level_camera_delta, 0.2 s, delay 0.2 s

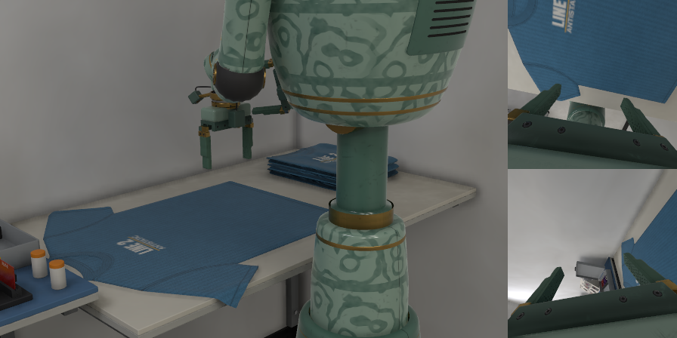R -11 269 1716, -95 13 30, 22 93 28, 110. L -67 392 1515, 0 100 0, 72 0 69, 110. Base. Camera 614, -1 27 96, 100 2 0

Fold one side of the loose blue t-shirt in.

R481513460542449471500 L499500500 B500500500
